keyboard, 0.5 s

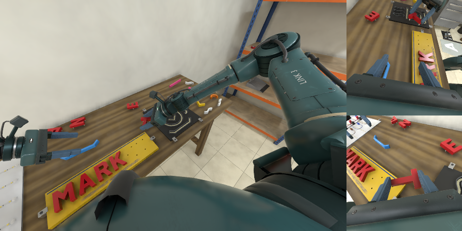R -136 415 364, -80 60 3, 3 -1 100, 66. L -372 386 231, 64 60 47, 59 0 -80, 77. Base. Head -20 46. Camera 506, 0 72 70, 100 0 0

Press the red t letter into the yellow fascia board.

R> a4 f4 s32 q20 x10
